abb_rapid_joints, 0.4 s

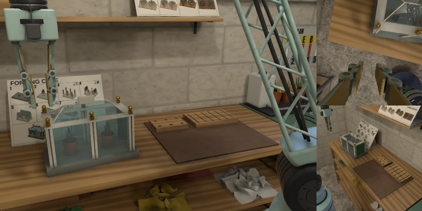R joints -15 20 90 0 70 48, 727 180 323, 0 0 -100, -56 -83 0, 32. Torso joints 18. Camera 74 658 550, 47 -83 -32, -87 -49 1
MoveAbsJ [-14.5,19.8,90.4,-0.1,69.6,48.5], vmax, fine, tool0;
g_MoveTo 32.3;
Set_torso [17.5];

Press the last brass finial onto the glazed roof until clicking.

Stop;
